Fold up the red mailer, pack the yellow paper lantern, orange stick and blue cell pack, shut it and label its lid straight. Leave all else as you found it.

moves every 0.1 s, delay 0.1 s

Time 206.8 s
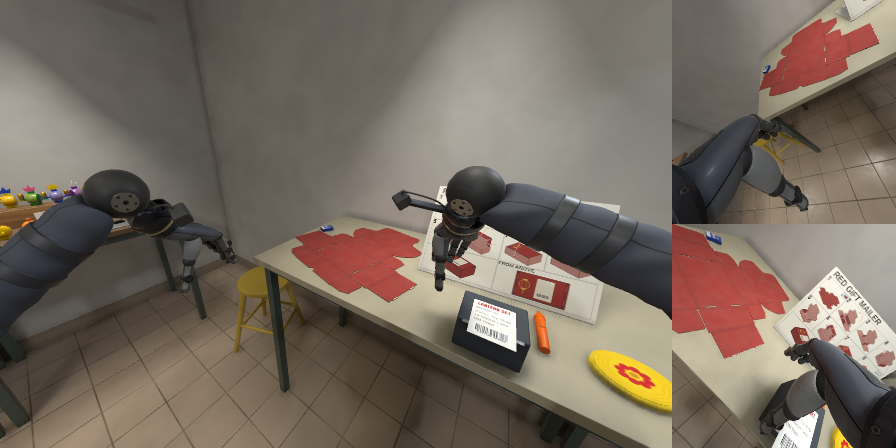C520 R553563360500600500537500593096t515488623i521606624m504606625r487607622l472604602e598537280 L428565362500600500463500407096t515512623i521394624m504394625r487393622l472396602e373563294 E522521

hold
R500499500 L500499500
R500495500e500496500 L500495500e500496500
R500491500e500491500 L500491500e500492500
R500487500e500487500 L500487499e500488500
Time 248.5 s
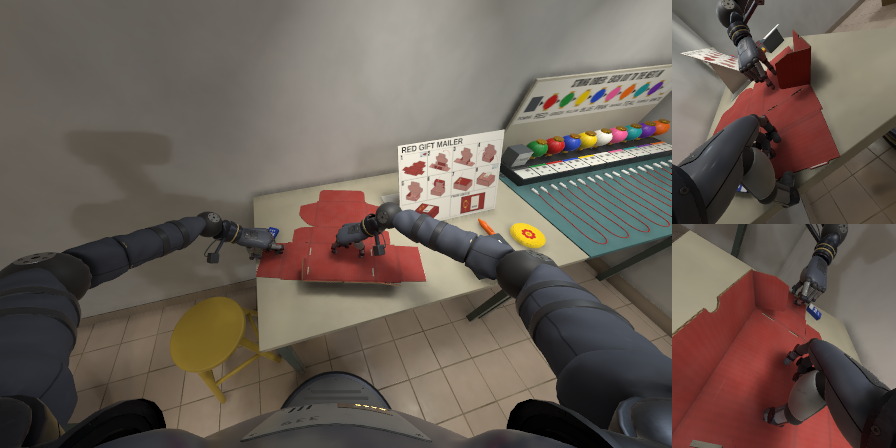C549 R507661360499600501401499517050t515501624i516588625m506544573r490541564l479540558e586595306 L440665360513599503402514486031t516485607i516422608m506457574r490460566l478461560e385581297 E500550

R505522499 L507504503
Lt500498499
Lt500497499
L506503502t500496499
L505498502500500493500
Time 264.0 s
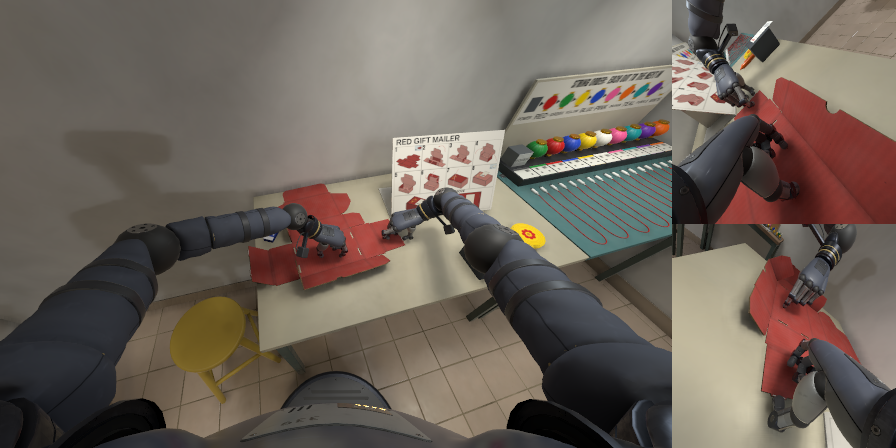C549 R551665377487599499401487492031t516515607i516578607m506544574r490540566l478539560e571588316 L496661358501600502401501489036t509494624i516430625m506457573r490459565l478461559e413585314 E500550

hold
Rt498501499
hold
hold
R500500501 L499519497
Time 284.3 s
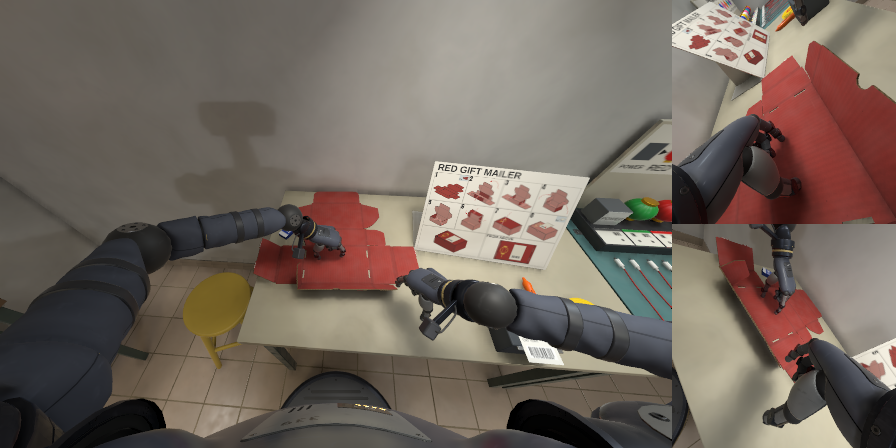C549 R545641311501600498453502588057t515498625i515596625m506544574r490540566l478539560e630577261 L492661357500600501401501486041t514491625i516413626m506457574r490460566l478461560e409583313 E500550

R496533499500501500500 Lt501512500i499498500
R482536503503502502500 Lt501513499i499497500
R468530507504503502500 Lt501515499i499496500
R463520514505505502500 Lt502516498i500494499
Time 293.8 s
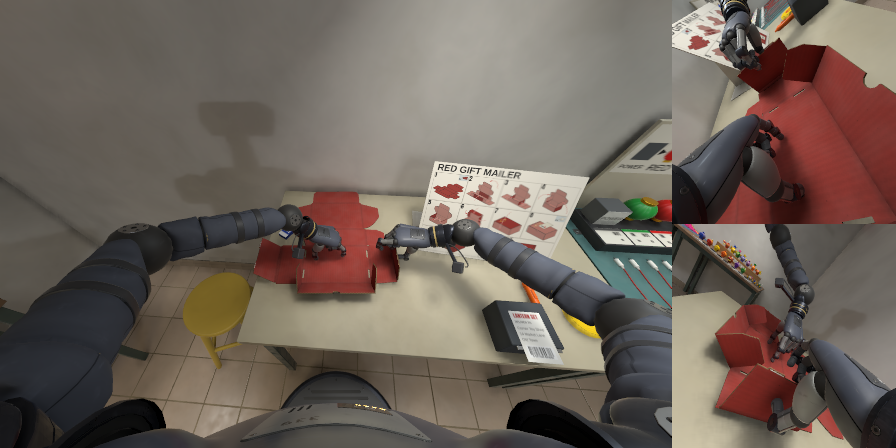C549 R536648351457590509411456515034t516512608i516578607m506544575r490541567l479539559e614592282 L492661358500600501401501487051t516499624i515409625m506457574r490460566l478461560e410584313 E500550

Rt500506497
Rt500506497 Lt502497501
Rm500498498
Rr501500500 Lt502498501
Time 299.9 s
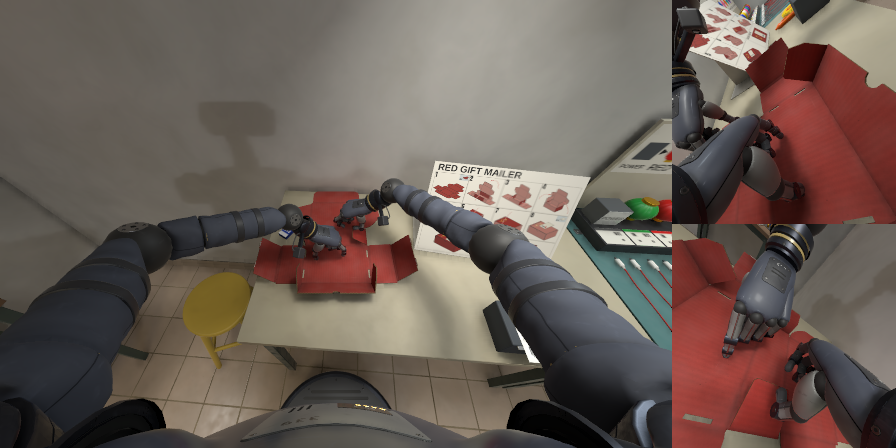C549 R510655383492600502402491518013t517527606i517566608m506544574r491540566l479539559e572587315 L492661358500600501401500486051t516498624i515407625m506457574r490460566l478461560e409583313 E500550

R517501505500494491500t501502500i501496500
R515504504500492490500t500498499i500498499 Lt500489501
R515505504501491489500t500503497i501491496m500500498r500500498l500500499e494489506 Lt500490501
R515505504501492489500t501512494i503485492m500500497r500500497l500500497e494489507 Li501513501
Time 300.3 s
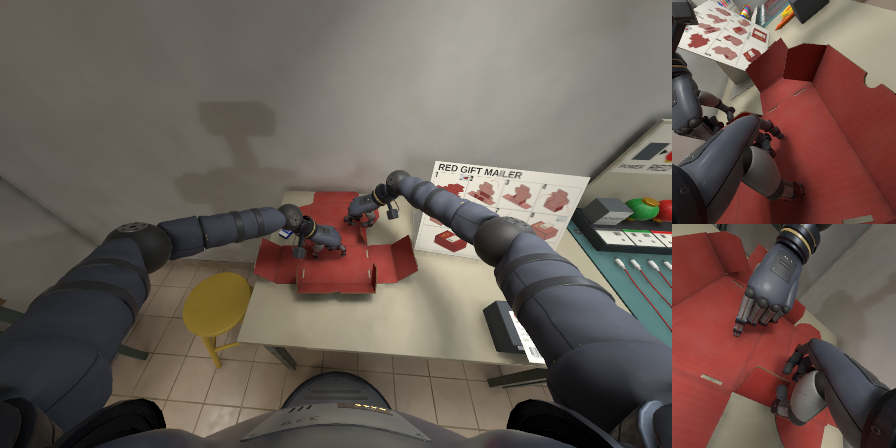C549 R519654384504600503400504509009t517529606i518562607m506543574r491540566l479539559e573584316 L492661358500600501401500486050t516497625i515408625m506457574r490460566l478461560e409583313 E500550

R514505505501493490500t502517492i504483490m500500497l501500497
R510509505502495497500t500498502i498506503m500500502r500500501l500500501 Lt500491501
R506513506503498503500t499496503i497511506l500500502
R505513506502500503500t499497503i498504505m500500502 Lt500492500i501511501
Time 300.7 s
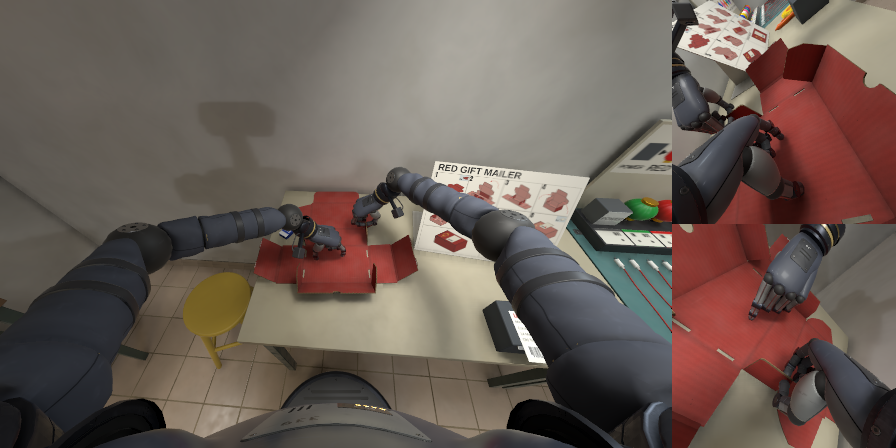C549 R524656385512599508401512500000t518535603i519554604m506543573r491540564l479539558e572581318 L492661358500600501401500486049t516497625i515409626m506457574r490460566l478461560e410584313 E500550

Rt501508498i502491497m500500498r499501499l500500499 Lt501493500
Rt502517491i504481489m500500497r500500497l501500497 Li500510501
Rt500503501i500496501m500500501r500500501l500500501 Li500509501
Rt499500501i499500501m500500502 Lt500493501i500509501
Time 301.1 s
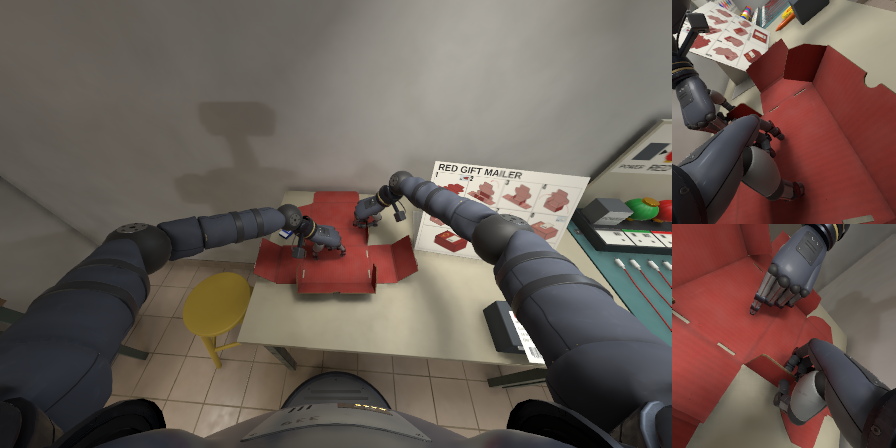C549 R525658386510599509401511500000t518537604i520553605m506543572r490540563l479539557e573583317 L492661358500600501401501486049t516497624i516410626m506457574r490460566l478461560e409584313 E500550

Rt501508496i501493496m500500499r500501500l500501500
Rt502516489i503486489m500500497r500500497l501500497 Lt501494501i500508501
Rt502513492i503488491l501501497
R500501501500500500500t502513493i503487492m500500497r500500497l501500498 Lt501495500i500507500
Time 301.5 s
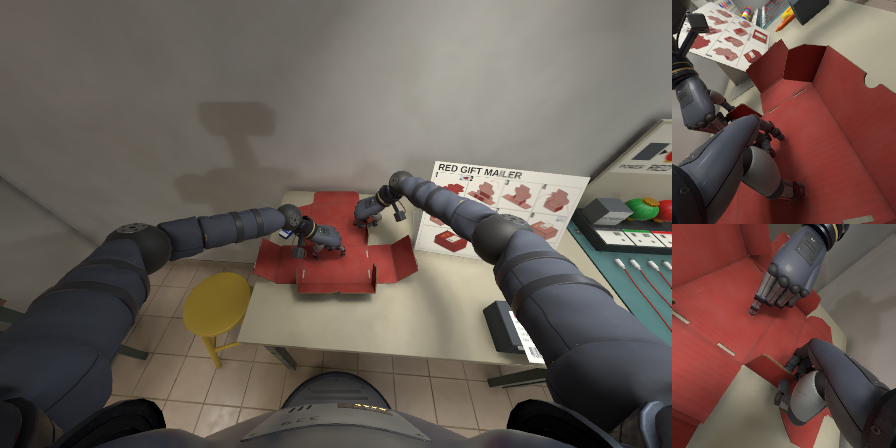C549 R525657386510599509401510500000t518538605i519553606m506544571r490540563l479539557e572583317 L492661358501600501401501486049t516497625i515410626m506457574r490460566l478461560e409584313 E500550

R500494494503501500500m500500497r500500497l500500498 Li500506500
R501487485507503501500t502515491i503485490m500500497l500500498
R501487477510505500500t502517489i504483488m500500497r500500497l500500498 Li500506500
R500490471513507499500t503518488i504482487m500500497l500501498 Lt501496501i499505500
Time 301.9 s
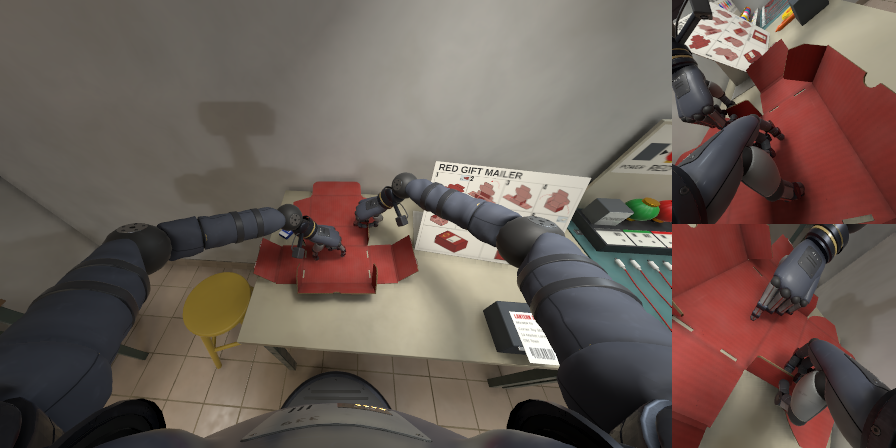C549 R525653381510598517401510504000t517538605i519553607m506544568r491540560l479540554e582581314 L492661357501600501401501487049t516497624i516410626m506457574r490460566l478461560e409584313 E500550

R499496468513509500500m500500497r499501497l500501498
R498503467512510501500m500500497l500501498 Lt502496501
R498510468512509504500 Li499504500
R498516470511508507500m500501498r500501499l500501499 Lt502497501
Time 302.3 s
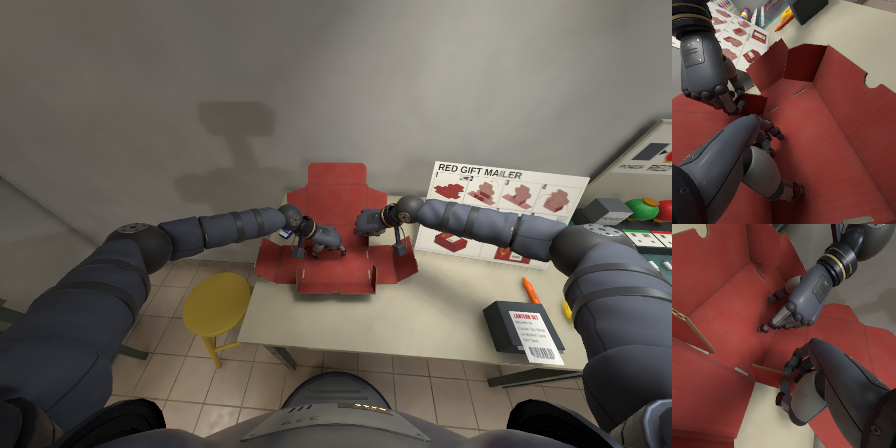C549 R524650369513593535402506519000t516538605i519552607m507544564r490541557l478541552e600577306 L492661357500600501401500487049t516497624i516410625m506457574r490460566l478461560e409584313 E500550

R499516479507505506500 Li499503501
R500512492e506510489 Li499503501
Rr500501499e501502498 Lt503498501
Li499502500
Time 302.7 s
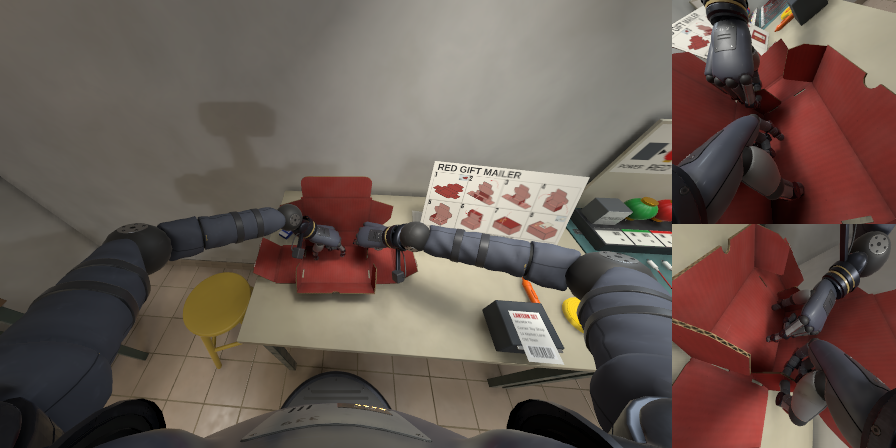C549 R523652362509590544403497525000t516538605i519552607m506545563r490542557l478542551e606584298 L492661358500600501401500487049t515497625i515410626m506457574r490460566l478461560e409584313 E500550

Li499501500l501500500
Lt503499500
R500511501499500498500
R499516499499500496500 Li499500500
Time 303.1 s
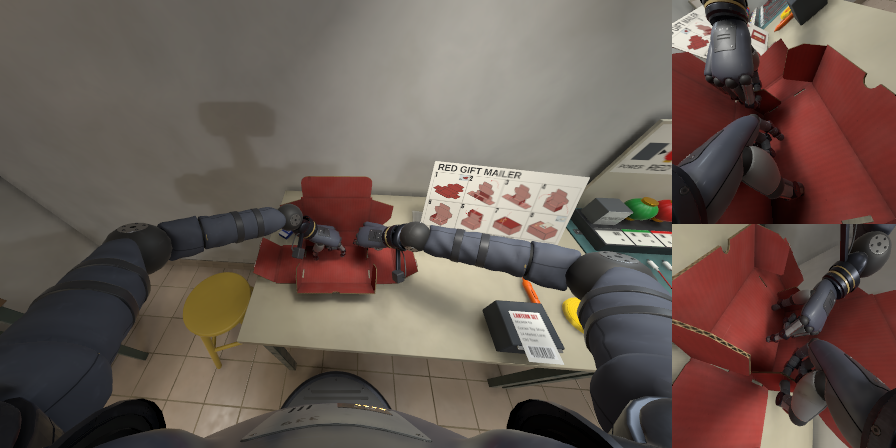C549 R523652362509589544403497525000t516538605i519552607m506545563r490542556l478542551e606584298 L492661358500600501401500487049t515497625i515410626m506457574r490460566l479461560e409584313 E500550

R500521498499501494500 Lt503500500
R500522499499500494500
R500521499498500494500 Li501499500
R501522499498500494500 Lt504501500
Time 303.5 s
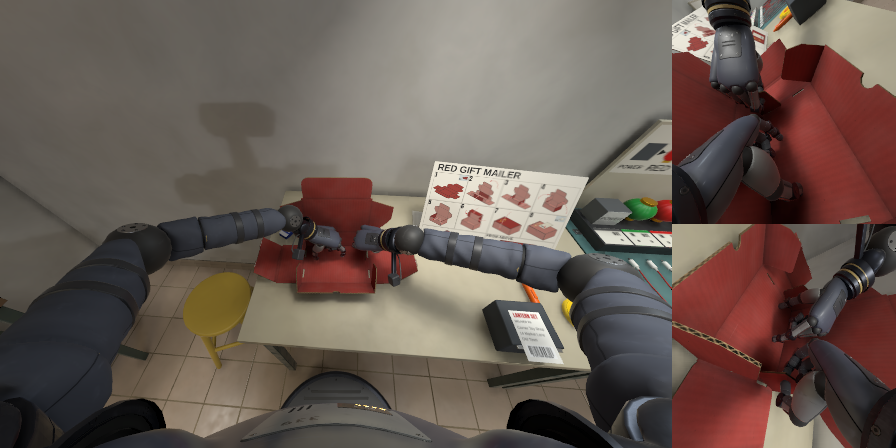C549 R523655362514588545403502525000t516538605i519552606m506545562r490542556l478542551e604586299 L492661358500600502401500487049t514497624i513409625m506457574r490460566l479461559e409584314 E500550

R501522499498500496500 Li502499500
Lt505502500l499500501
Li503499501
R503519501 Li504499501
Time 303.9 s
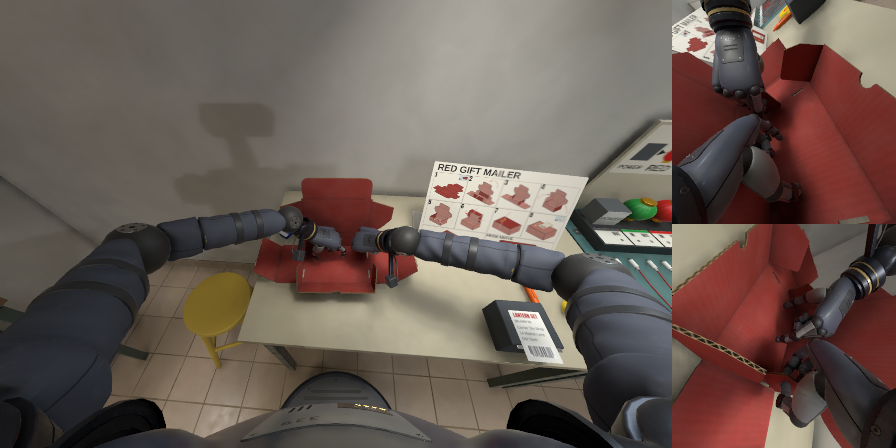C549 R522656361518587545404507526000t515537605i520551606m506545560r490542556l478542551e603587300 L492661358500600504401500487049t513497624i513409625m506457574r490460566l479461560e409584314 E500550

L494520502t505503501
Li505498501
Lt505505501i505496501
R503520501 L496511501497500500500t504507500i505494500
R503521501 L499500500499500500500t504508500i505494500l499500500
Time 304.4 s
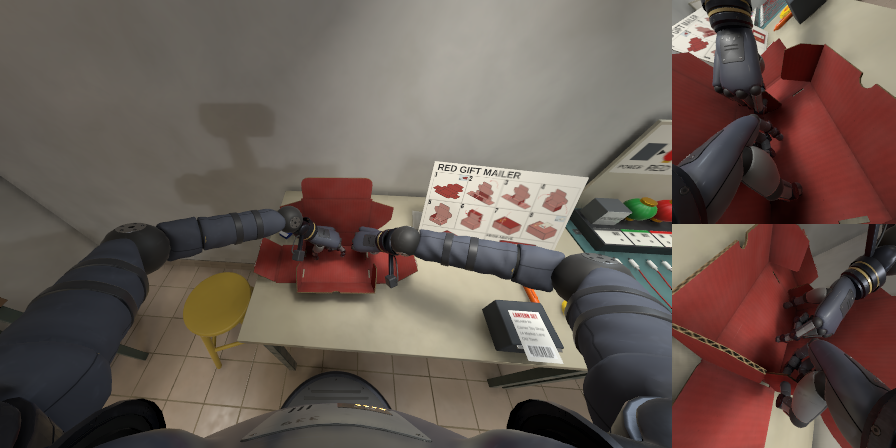C549 R522656361518587545404507526000t515537605i520551606m506546560r490542556l478542551e603587300 L492661358500600504401500487049t513497624i513409626m506457574r490460566l479461560e409583314 E500550

R504521502 L496481500500500499500t503508499i504496499l499500500e487485500
R505519502i503485489r500501500 L492461500t500501500i501499500e481473501
L490454499t498498500i497501500
L490456498t499498500l501500500
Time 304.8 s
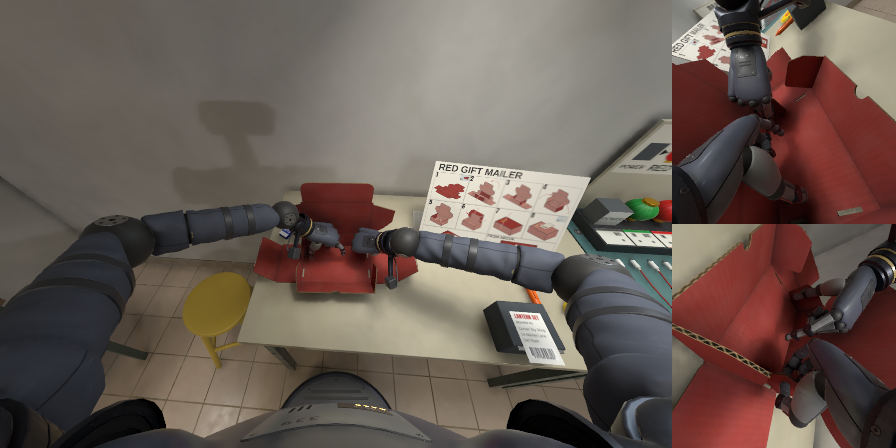C549 R522656360518587545404507525000t516536605i520550606m507545559r490542556l478542551e603587298 L490652355500600505401501487060t517505624i519402625m506457574r490460566l478461560e404577313 E500550

L485465498498496500500t499499500
R505520501 L477478497497491499500t499502500i499498500
L470489496496487499500
R505520500 L466497496496485499500t500503500i500498500
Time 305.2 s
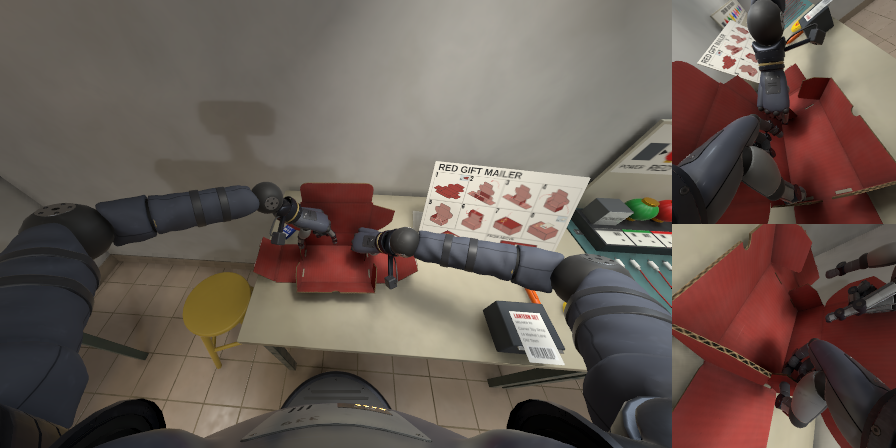C549 R522657360518587545404507525000t516536605i520550605m507545559r490543556l478542551e603587298 L482636353500600503402501481059t515503624i515403626m506457574r490460566l479461560e393568309 E500550

L465500495497484498500i500498500e471491476
L465501495497484498500t500503500i500498500
L464500495496484499500t500503500i500497500
L464501494496483499500t500503499i500498499
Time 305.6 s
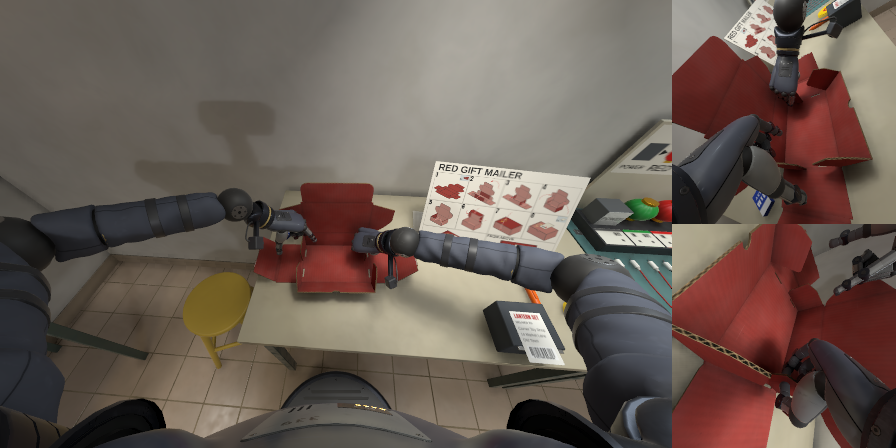C549 R522657360518587545404507525000t516536605i520550605m507545559r490543556l478542551e603587298 L467634350503600500409503458064t515507624i515399625m506457574r490460566l479461560e381564299 E500550

L464500495496483499500t500502499i500497499
L465500495496484499500t500501500i500499500
L468500495496485499500t500503499i500497499
L471501494497485498500
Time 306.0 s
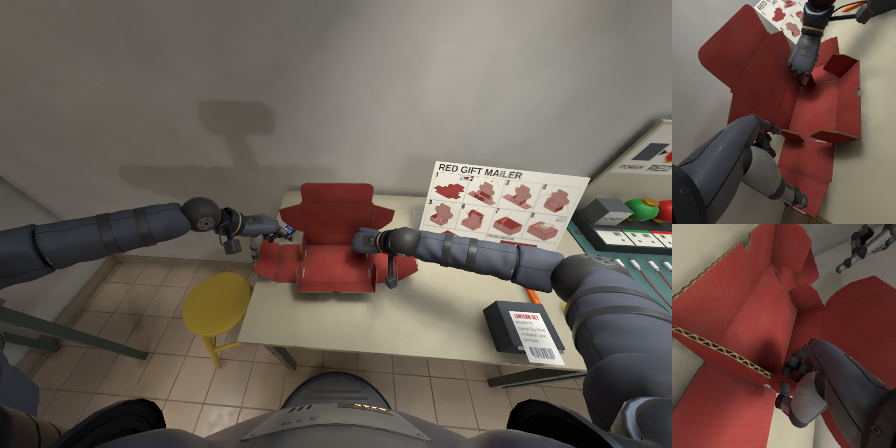C549 R522657361518587545404507525000t516536605i520550605m507545559r490543556l478542551e603587298 L451633346506600495423501436068t515510624i515396624m506457574r490460566l479461560e371562286 E500550

L473503492496485498500
L475504490495484497500
L478504489494484497500
L480505487493484496500
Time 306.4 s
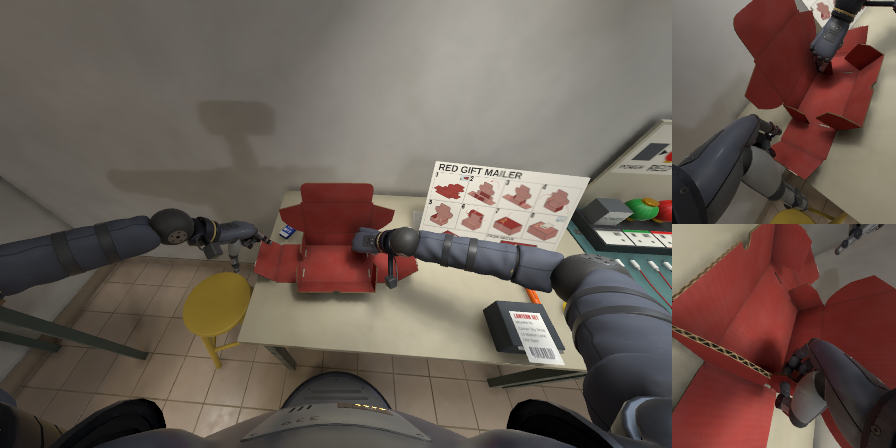C549 R522657361518587545404507525000t516536605i520550605m507545559r490543556l478542551e603587298 L439633341511599492441500419070t515512623i515398625m506457574r490460566l479461560e364561273 E500550

L482506487493484496500
L483506487494484496500
L484507488494485496500
L487509490494485496500
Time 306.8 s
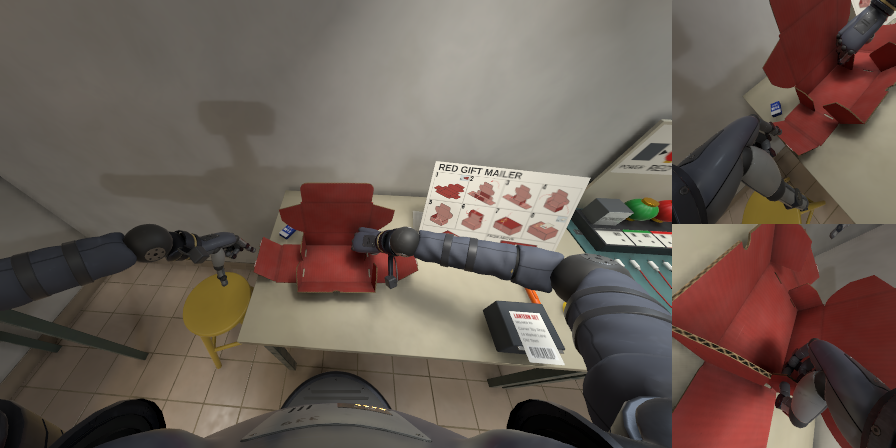C549 R522657361518587545404507525000t516536605i520550605m507545559r490543556l478542551e603587298 L431635334519597487460495409070t515512623i515398625m506457574r490460566l479461560e361559263 E500550

L492512493494485495500
L496515495495486494500
L500518498495485494500
L504521500495485493500
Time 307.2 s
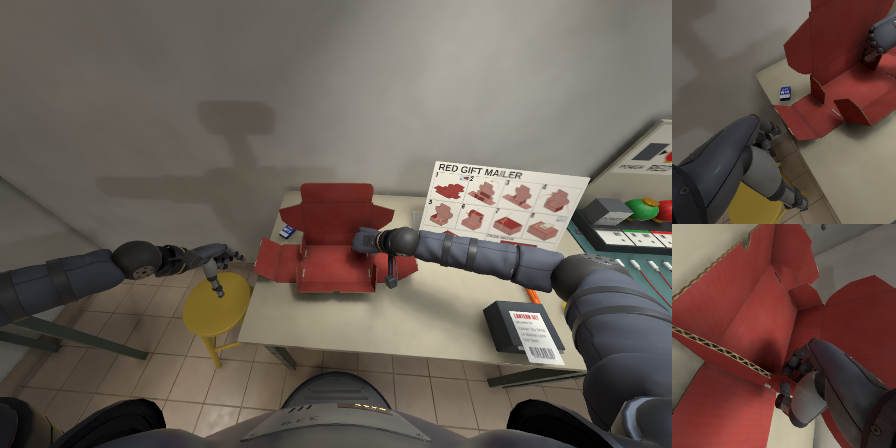C549 R522657361518587545404507525000t516536605i520550605m507545559r490543556l478542551e603587299 L426639329531594485484489402070t515512623i515398625m506457574r490460566l479461560e360558258 E500550

L507522502496485492500
L507522502496486493500
L505515502497491495500
L502506503499496498500
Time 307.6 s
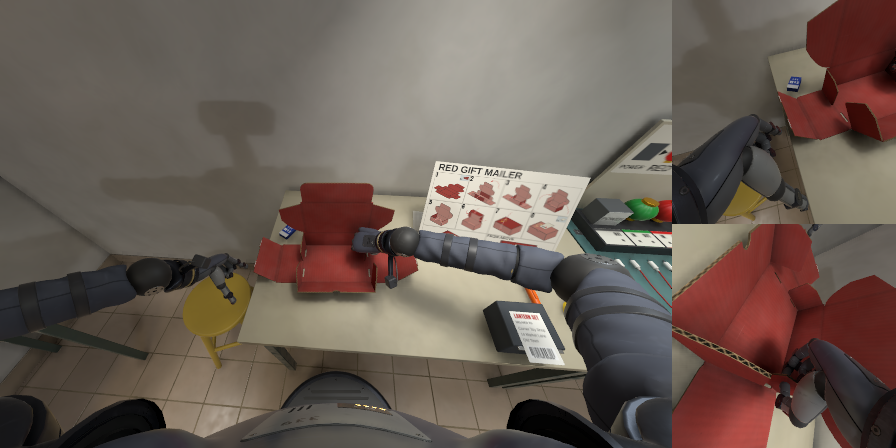C549 R522657361518587545404507525000t516536605i520550605m507545559r490543556l478542551e603587298 L429648328545589487504484401070t515512623i515397625m506457574r490460566l479461560e361562260 E500550

hold
hold
hold
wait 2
L500502505
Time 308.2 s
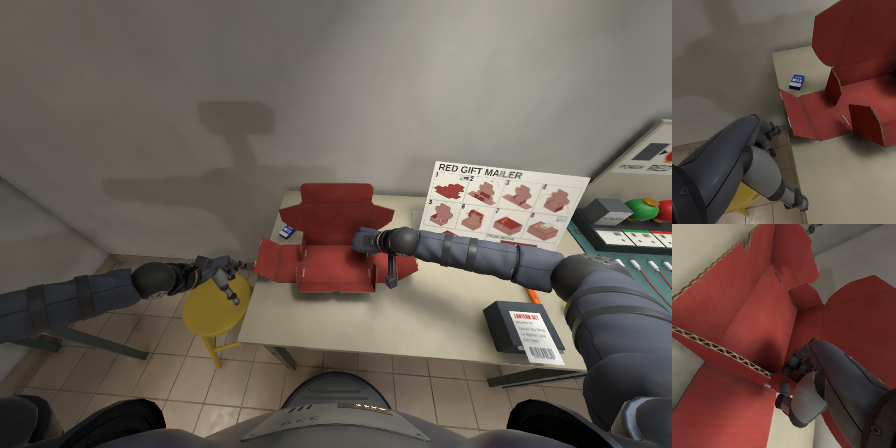C549 R522657361518587545404507525000t516536605i520550605m507545559r490543556l478542551e603587298 L430649328547588488508483402070t515512623i515397625m506457574r490460566l479461560e361563260 E500550

hold
L501502504e501499504
Le500497503
hold
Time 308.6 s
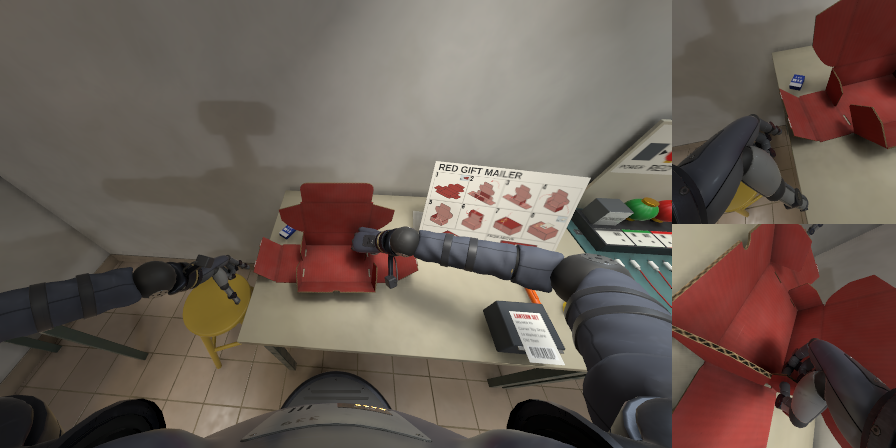C549 R522657361518587545404507525000t516536605i520550605m507545559r490543556l478542551e603587298 L430649329547588488507483402070t515512623i515397625m506457574r490460566l479461560e361562261 E500550

hold
hold
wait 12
L510512503
L520523504
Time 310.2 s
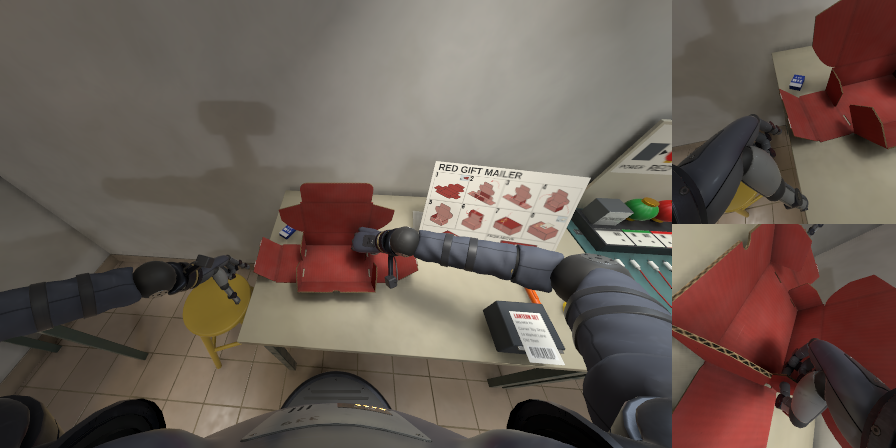C549 R522657361518587545404507525000t516536605i520550605m507545559r490543556l478542551e603587298 L430650329547588488508483402071t515512623i515396624m506457574r490460566l479461560e361562261 E500550

L525523504
L526517504
L525510502
L522505502
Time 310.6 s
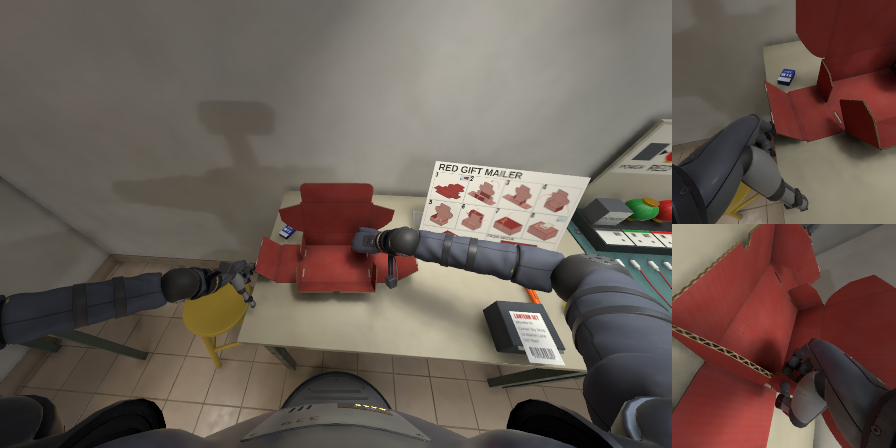C549 R522657361518587545404507525000t516536605i520550605m507545559r490543556l478542551e603587298 L439658329547588488508483402071t515512623i515396624m506457574r490460566l479461560e365570269 E500550

L518503502i500497499
L513501502500499501500
L510498501503498503500
L509494501506497505500
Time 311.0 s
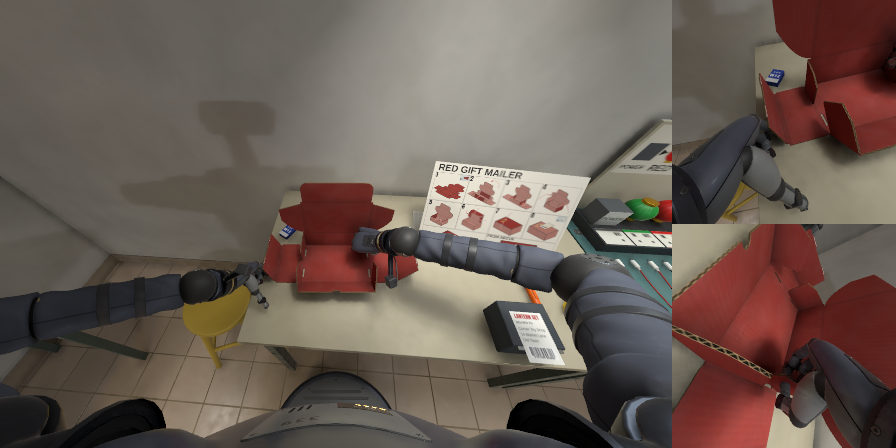C549 R522657361518587545404507525000t516536605i520550605m507545559r490543556l478542551e603587298 L447659329546588489509483402071t515512623i514395624m506457574r490460566l479461560e367575272 E500550

L509492501508495505500i502499500
L510492501509495505500
L511493501510495507500i503500500
L513493501510494509500
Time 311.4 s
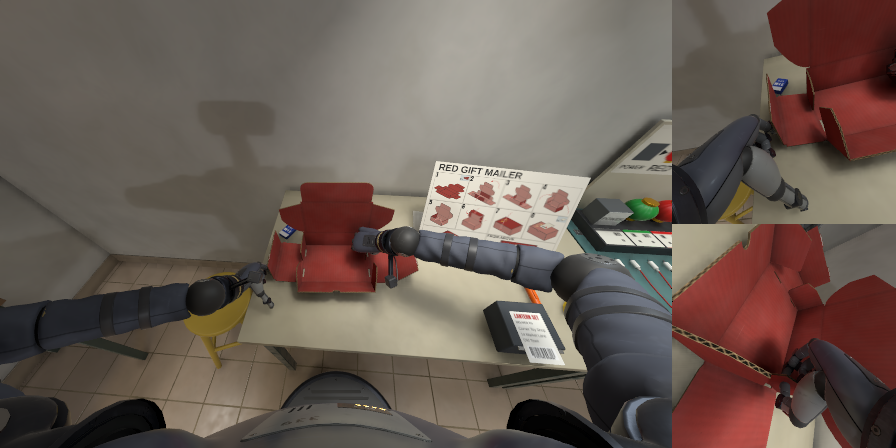C549 R523657361518587545404507525000t516536605i520550605m506545559r490543556l478542551e603587299 L450656329540592502517495402072t515512623i513393623m506457574r490460566l479461560e368579271 E500550

L515494501511494510500i504500500
L516494501511494510500e518523513
L516495501509493509500i504500501e521524516
L517496502507493509500i504501501
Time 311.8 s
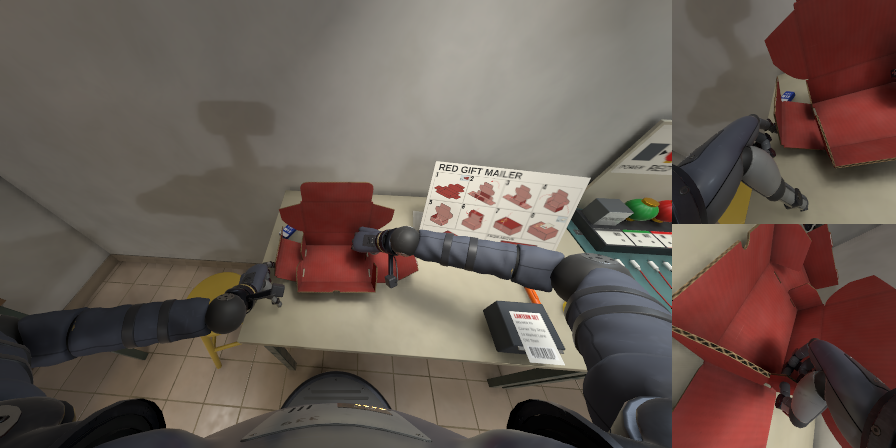C549 R523657361518588545404507525000t515536605i520550605m506545559r490543556l478542551e603587299 L454653329525594521526514405072t515512623i514393623m506457574r490460566l479461560e374589275 E500550

L517497503506492510500
L517497503505492510500
L516499502504493508500i503502501
L515500503502494507500i502503501
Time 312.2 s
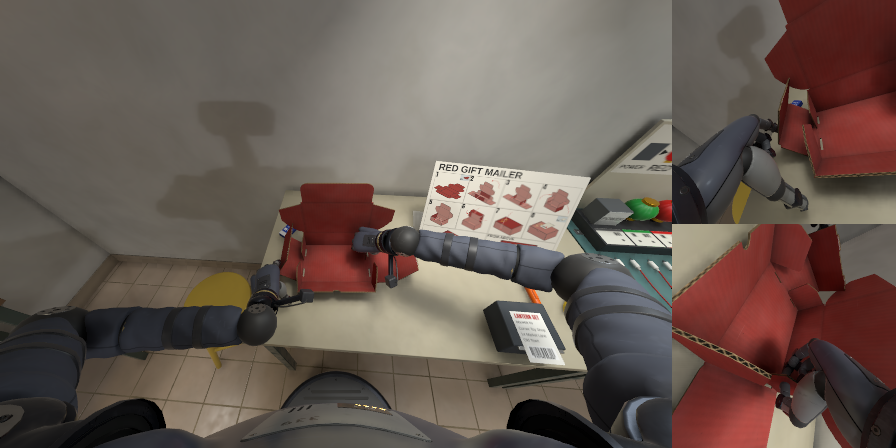C549 R523656361518587545404507525000t515536605i520550606m506545559r490543556l478542551e603587299 L460650329509594533536529411072t515512623i516393623m506457574r490460566l479461560e386600281 E500550

L515500503501494507500
L515499503502494506500i502505501
L515500504501496506500i502506502
L515499507499499505500i501508502e521504513
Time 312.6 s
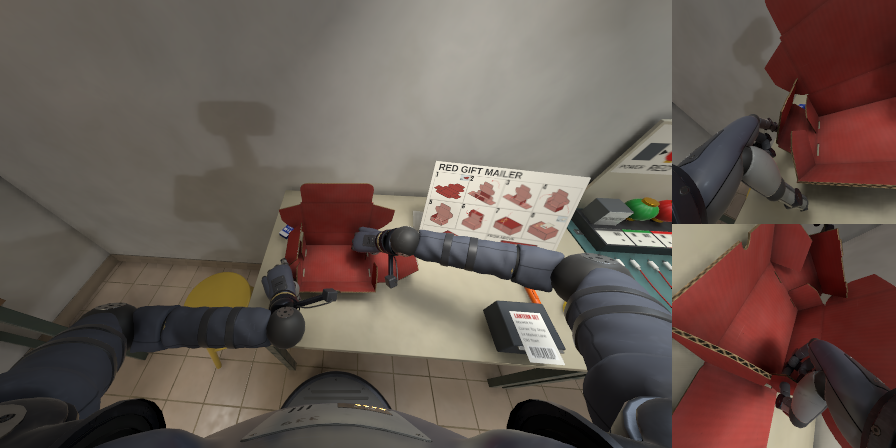C549 R523656361518587545404507525000t515536605i520550606m506545559r490543556l478542551e603587299 L465649329496592538542536417073t515512623i516392622m506457574r490460566l479461560e398608286 E500550

L511498519495502503500i501510503
L506497532491504500500i502511503
L504498539490507498500i503510504
L504499539492510498500i504510504e492482513
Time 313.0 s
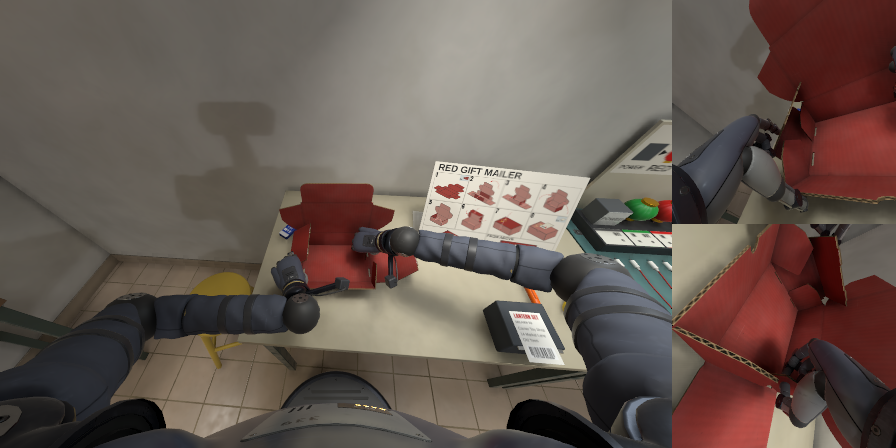C549 R523657361518587545404507525000t515536605i520550606m506545559r490543556l478542551e603587299 L469646336493594534541534415071t514513622i514398624m506457574r490460566l479461560e403607291 E500550

L506501527495511499500i504509503
L507503513499510500500t501498501
L508504505501510501500i505505501
R504520498498500499500 L509504503502509501500t502498501i505503501
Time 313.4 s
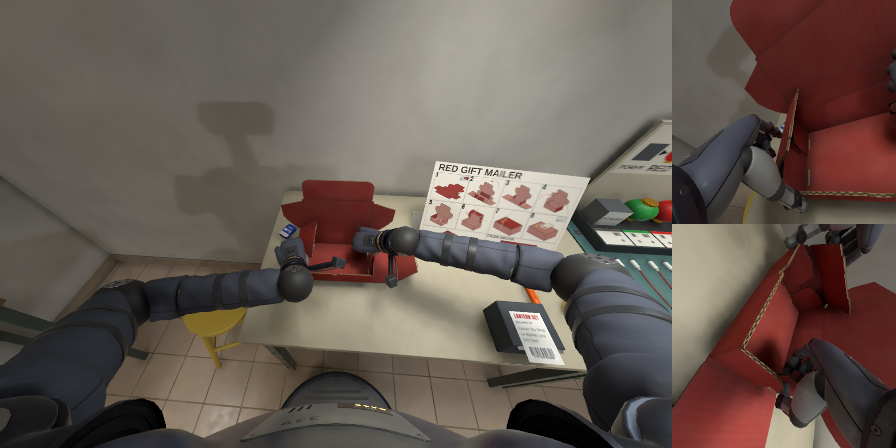C549 R523657361519587545404507526000t515536605i520550606m506545559r490543556l478542551e603587299 L471645346498595530530530409068t514513622i514404626m506457574r490460566l479461560e400602295 E500550

L511503502503509501500t502498501i505502501
L511502501503508501500
L509502502501506500500t502498500
Li504503501
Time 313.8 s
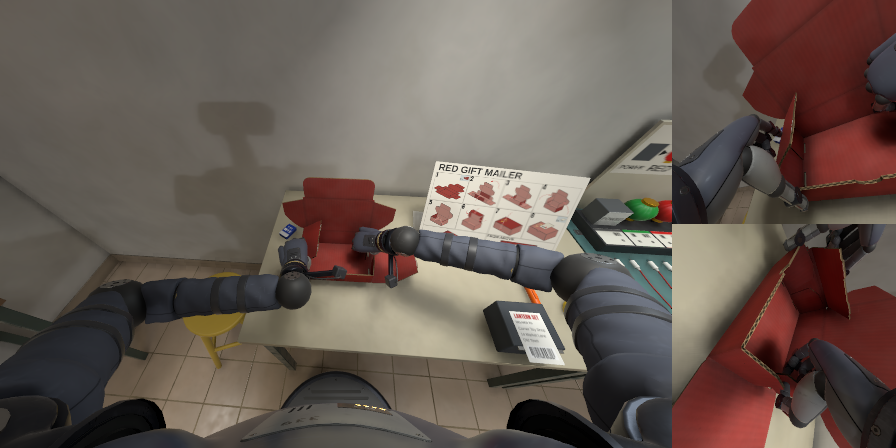C549 R523657361519587545404508526000t516536605i520550606m506545559r490543556l478542551e603587299 L474644346499593536520536409068t515512623i515402626m506457574r490460566l479461560e399602294 E500550

hold
L503503502
Lt500499500i504503501
hold
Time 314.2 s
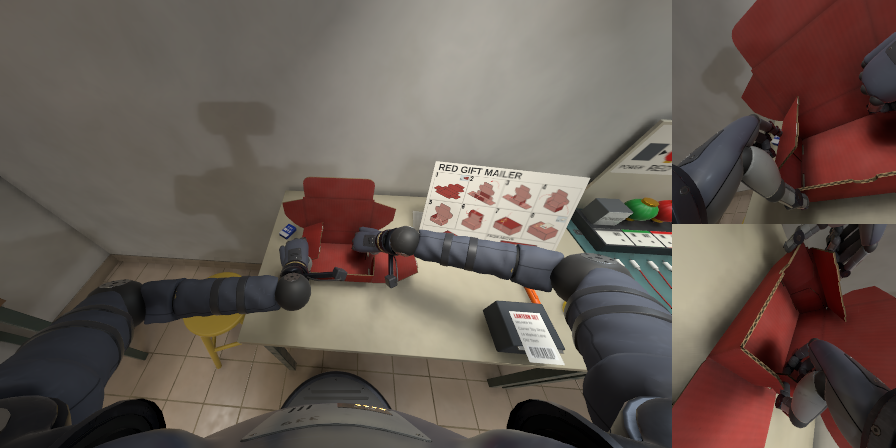C549 R523657361519587545404508526000t516536605i520550606m506545559r490543556l478542551e603587299 L474644346500593537519536409067t516511623i516401626m506457574r490460566l479461560e399602294 E500550

Lt500497500
hold
Lt500497501
hold
hold
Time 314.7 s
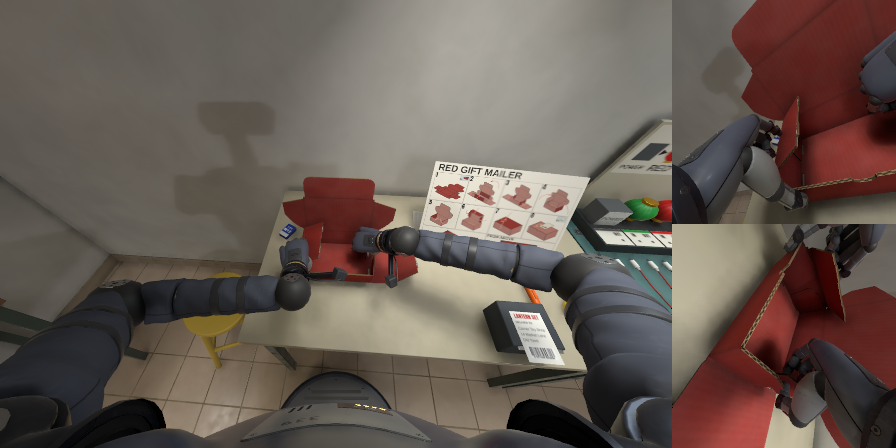C549 R523657361519587545404508526000t516536605i520550606m506545559r490543556l478542551e603587299 L474644345500593537519536409066t516510623i516400625m506457574r490460566l479461560e399602294 E500550

Lt500498500
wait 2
Li502504501
Lt499498501
L501503504499503501500t499495502i502507502
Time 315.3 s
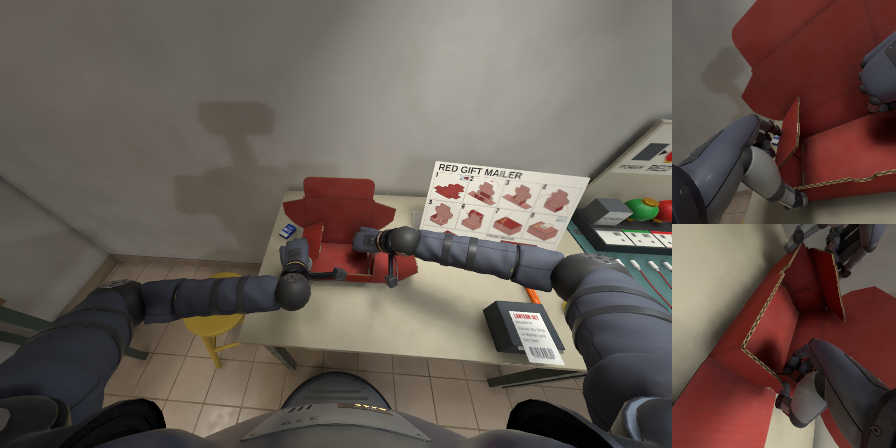C549 R523657361519587545404508526000t516536605i520550606m506545559r490543556l478542551e603587299 L474644345500593537519536409065t516509623i516400625m506457574r490460566l479461560e399601294 E500550

L499503505499507501500i502508502
L498503506499509500500t499494502i502510503
L500503505i502509502
L502504504500503500500t499495502i500503501
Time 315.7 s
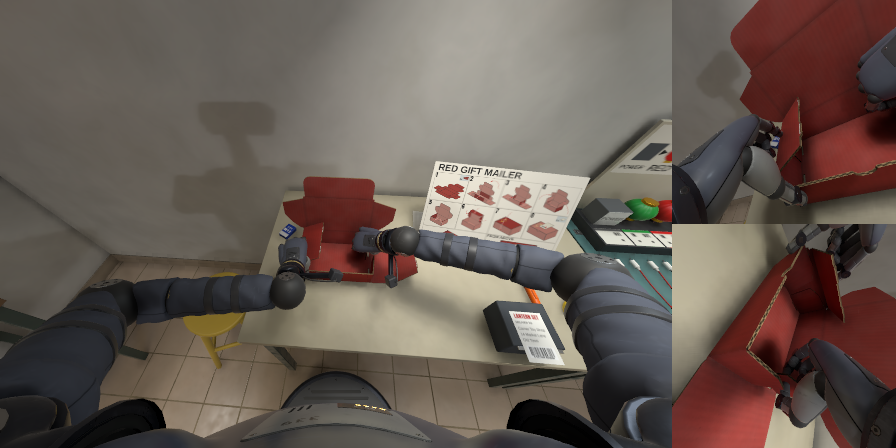C549 R523657361519587545404508526000t516536605i520550606m506545559r490543556l478542551e603587299 L474644346503593537512536408062t515507624i516403626m506457574r490460566l479461560e396599294 E500550

L503505504500503501500t500489502i500507501m500500499r500500499l500500499
L504505503499503501500t500477502i501518502m500500497r500500497l500500497
L505505503498504500500t501463500i503534500
L507507503494505501500t501462497i504539498m500500497r500500497l501500497
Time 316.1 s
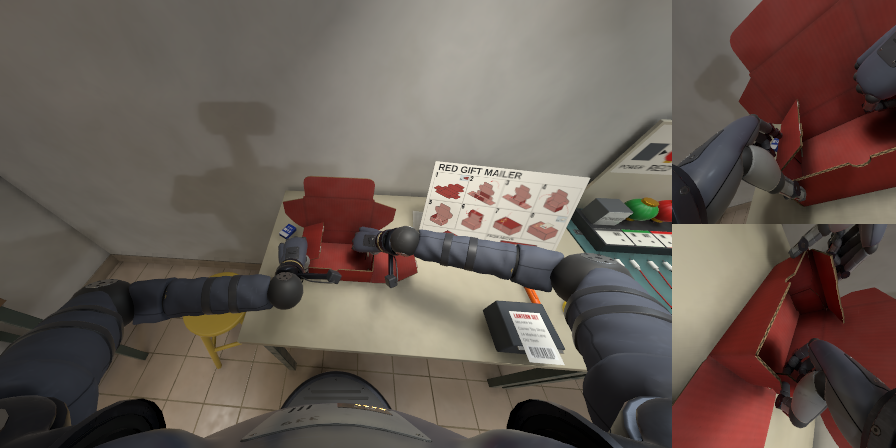C549 R523657361519587545404508526000t516536605i520550606m506545559r490543556l478542551e603587299 L474644347503592538510538408053t515499626i513405627m506457573r490460565l479461559e395599293 E500550

L507509506488505502500t503472498i504530499m500500497r500500497l501499497e503491511
L506509509484505503500t504481499i503517499m500500497e504487515
L504511509483504505500t506484499m500500497r500500497l500500498
L503509509484502506500t507487499i501507499l500500499
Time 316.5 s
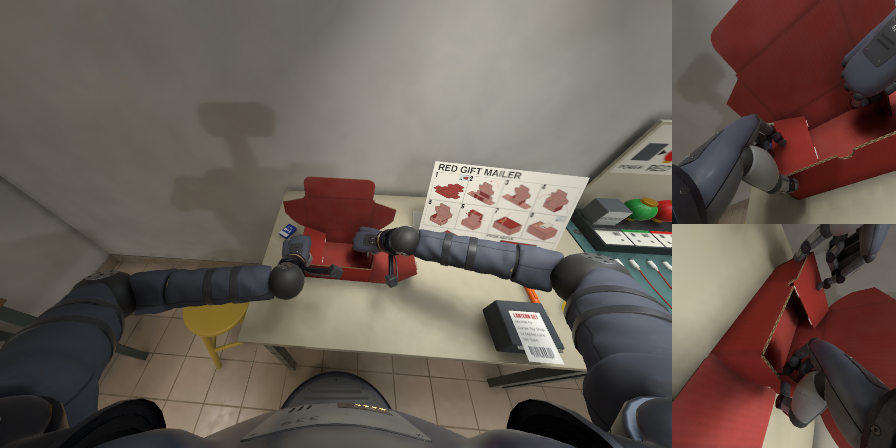C549 R523657362519587545404508526000t515536606i520550606m506545559r490543556l478542551e603587299 L476645347503597526503526403034t508489626i516423628m506457569r490460561l479460555e396596298 E500550

R502521497 L503508508484501505500t507496500i499495500m500500501r500500501l501500501
L503507508486501505500t507512500i499479499m500500505r500500504l501501503
L503506507488502506500t506518499i498472498m500500506l500501505
L501506505490502507500t504516498i499475497m500500505
